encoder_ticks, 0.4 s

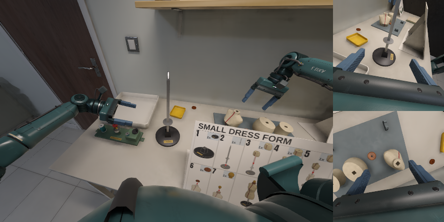R joints 115 77 -120 62 -68 90 18, 420 -580 201, 3 25 -97, 57 79 22, 94. L joints 66 31 -71 68 137 -69 97, 525 28 190, -19 -92 -36, -98 20 0, 110. Torso joints 410. Base. Head -16 41. Camera 110 -23 546, 72 -21 -66, -28 -96 0
3360,2928,679,2758,1272,3071,2253,94,2804,2396,1242,2817,3609,1266,3147,110,410,0,0,2048,1866,2517

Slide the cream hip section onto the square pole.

3310,2940,675,2653,1156,3015,1938,94,2804,2397,1242,2820,3609,1267,3148,110,410,0,0,2048,1866,2517
